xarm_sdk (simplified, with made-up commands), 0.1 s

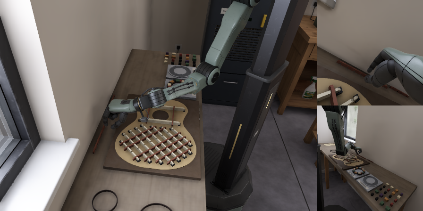R 290 671 62, 30 28 -91, 79 47 40, 3, tips 20 40 148, 22 72 150, 8 52 90, -13 48 80. Base. Camera -423 1206 865, 50 -61 -61, -75 -66 5
arm.set_servo_cartesian([290.4, 671.1, 61.7, 156.5, -4.4, 123.0])
arm.set_gripper_position(23)
arm.move_thumb(19.6, 40.2, 148.5)
arm.move_index(21.6, 72.5, 150.0)
arm.move_middle(7.7, 52.4, 89.7)
arm.move_ring(-13.5, 48.3, 79.7)
base.move(0.0, 0.0, 0.0)

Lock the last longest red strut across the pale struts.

arm.set_servo_cartesian([308.7, 675.9, 46.0, 155.5, -4.2, 116.9])
arm.set_gripper_position(25)
arm.move_thumb(19.5, 40.8, 148.5)
arm.move_index(21.5, 71.9, 150.0)
arm.move_middle(7.4, 52.5, 89.5)
arm.move_ring(-13.5, 48.3, 79.8)
base.move(0.1, 0.0, 0.0)
